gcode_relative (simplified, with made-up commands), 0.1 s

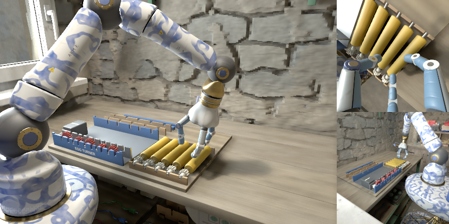R 430 -232 78, -1 32 -95, 8 -94 -32, 57, tips 0 -36 146, 32 19 146, -31 18 146. Base. Camera -223 -541 433, 81 49 -32, 51 -86 -3

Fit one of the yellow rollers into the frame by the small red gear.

G91 G1 X3.7 Y-13.2 Z-2.8 A1.3 B1.0 C-1.5 S56.8
